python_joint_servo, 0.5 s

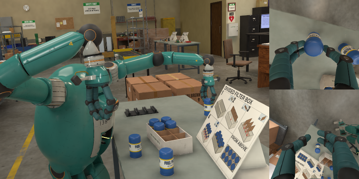R joints 105 101 -65 107 109 -106 -127, 380 -406 320, 11 -6 -99, -93 33 -13, 17, tips 0 -18 145, 12 16 146, -12 16 146. L joints 88 77 -82 59 -77 85 -45, 532 520 115, 1 0 -100, 70 -71 1, 46, tips 0 32 145, 12 -31 147, -12 -31 147. Torso joints 475. Base. Camera 808 -1084 576, -41 88 -23, 91 41 -7
right.servo_j([1.840, 1.762, -1.140, 1.870, 1.903, -1.854, -2.217])
right.gripper.move(0.017)
right.move_thumb(0.000, -0.018, 0.145)
right.move_index(0.012, 0.016, 0.146)
right.move_middle(-0.012, 0.016, 0.146)
left.servo_j([1.539, 1.349, -1.432, 1.024, -1.338, 1.477, -0.793])
left.gripper.move(0.046)
left.move_thumb(0.000, 0.032, 0.145)
left.move_index(0.012, -0.031, 0.147)
left.move_middle(-0.012, -0.031, 0.147)
torso.move(0.475)
base.move(0.000, 0.000, 0.000)

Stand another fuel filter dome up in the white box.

right.servo_j([1.839, 1.762, -1.141, 1.870, 1.903, -1.852, -2.218])
right.gripper.move(0.018)
right.move_index(0.012, 0.017, 0.146)
left.servo_j([1.685, 1.408, -1.421, 1.352, -1.324, 1.569, -0.794])
left.gripper.move(0.031)
left.move_thumb(0.000, 0.016, 0.141)
left.move_index(0.012, -0.017, 0.144)
left.move_middle(-0.012, -0.017, 0.144)
